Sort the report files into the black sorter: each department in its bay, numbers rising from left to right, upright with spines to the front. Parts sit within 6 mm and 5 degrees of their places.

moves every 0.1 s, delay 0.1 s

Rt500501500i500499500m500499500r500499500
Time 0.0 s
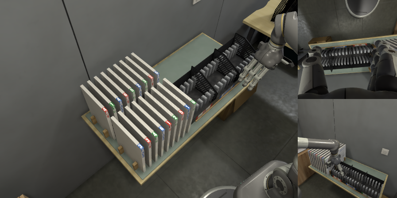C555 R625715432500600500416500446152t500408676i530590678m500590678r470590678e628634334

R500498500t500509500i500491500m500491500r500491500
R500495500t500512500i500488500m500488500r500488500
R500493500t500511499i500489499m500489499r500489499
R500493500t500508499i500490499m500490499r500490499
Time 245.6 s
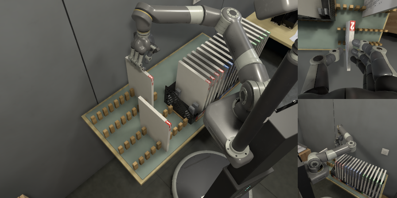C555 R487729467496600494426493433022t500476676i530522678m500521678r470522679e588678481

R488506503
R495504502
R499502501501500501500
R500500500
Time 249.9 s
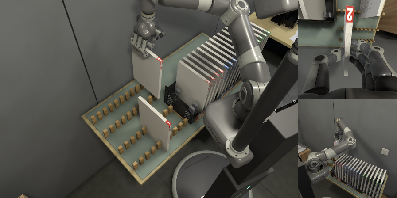C555 R496701464493600495426491433010t500481675i530515678m500515677r470515678e594663479

R557478485e548492497
R560486484e551498496
R561494483e552503494
R559500484e551508493
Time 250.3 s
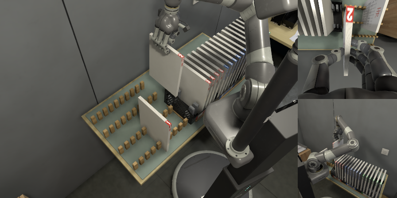C555 R520691458492600495426491433010t500481675i530515678m500515677r470515678e615660478

R553508486
R545516488
R533524491
R521529494e520525499
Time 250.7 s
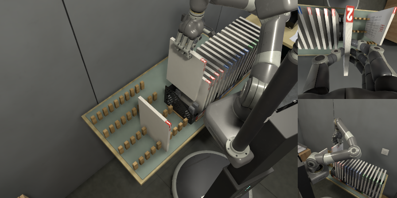C555 R543695452492600495426491433010t500482675i530515678m500515677r470515678e637666474

R511528496
R505523499
R502514499
R501507499
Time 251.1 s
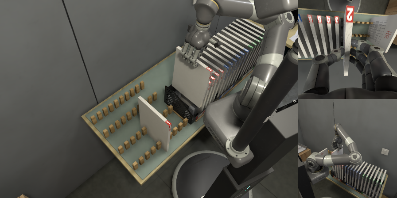C555 R549707450493600494426491433010t500482675i530515678m500515677r470515678e643675474

hold
hold
hold
hold
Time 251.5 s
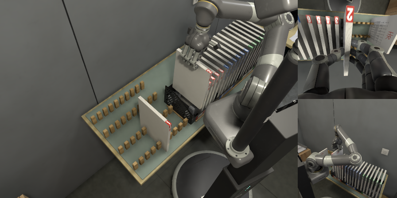C555 R550709450493600494426491433010t500482675i530515678m500515677r470515678e644676474

R499503501
R498508503
R497510504500499500500e497507502
R497510504
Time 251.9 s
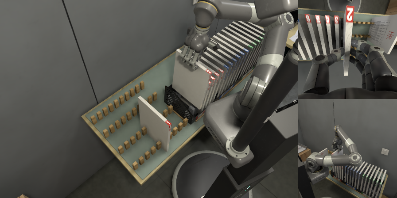C555 R549710450493600494426491433010t500482675i530515678m500515677r470515678e644677474

R498510503
R499509502
R499504500500500500500
hold
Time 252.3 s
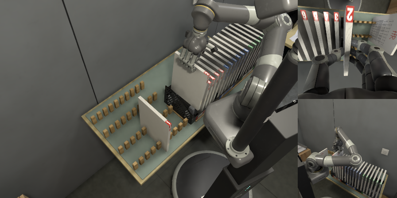C555 R548715452494600494427491432010t500482675i530515678m500515677r470515678e643680475

R500499500
hold
R501500500
R500507499
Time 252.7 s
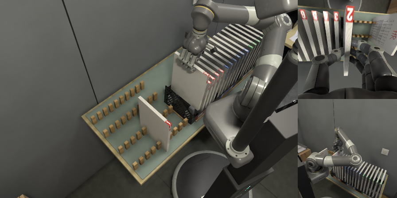C555 R548716452494600494427491432010t500482675i530515678m500515677r470515678e643680475

R499516499e500514502
R500525500500500501500
R500530500
R499531498501500499500
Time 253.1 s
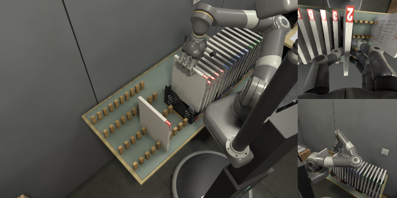C555 R548723452493600494427491432010t500482675i530515678m500515678r470515678e644686475

R496529496501500498500
R496523496e494512504
R498514498500500499500
R500507500
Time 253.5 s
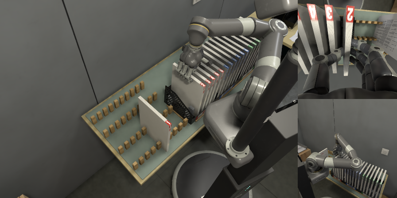C555 R547736451495600495427493432010t500482675i530515678m500515678r470515678e643691476

R500505499
hold
hold
R500503499t500511496i500494498m500495498r500494498
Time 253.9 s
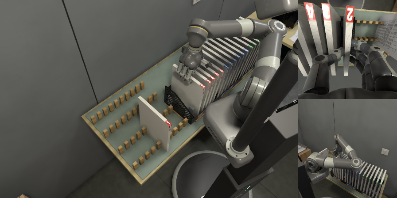C555 R547737451496600495427494432010t500482675i530515678m500515677r470515678e643692476

Rt500499500i500499500m500499500r500499500
Rt500498500i500501500m500502500r500501500
Rt500498500i500503500m500503500r500503500
R500502500t500497500i500504500m500504500r500504500
